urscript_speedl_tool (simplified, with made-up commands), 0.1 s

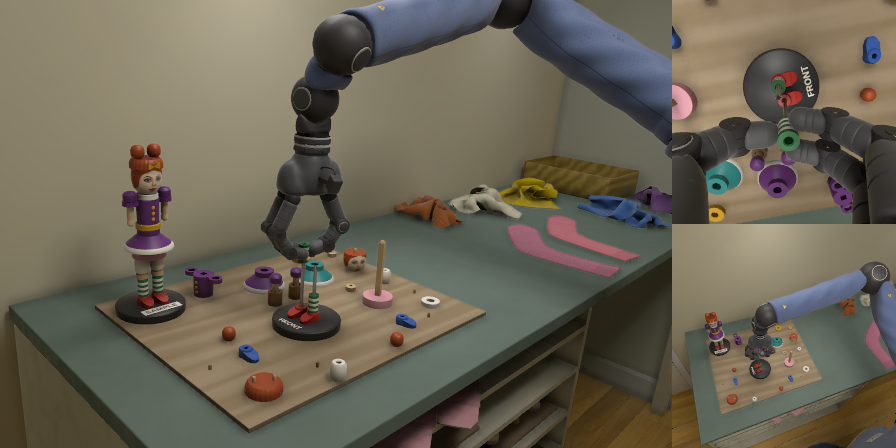R -31 355 955, -1 100 -3, -87 -3 -49, 5, tips 0 -15 158, 15 13 160, -15 12 160. Camera 488, 2 30 95, 100 -6 0

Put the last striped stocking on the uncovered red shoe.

speedl(in_tool([-0.005, 0.003, 0.082, 0.00, 0.00, 0.00]), a=5)
rq_move(255)
set_thumb([0.000, 0.000, 0.000])
set_index([0.000, 0.000, 0.000])
set_middle([0.000, 0.000, 0.000])
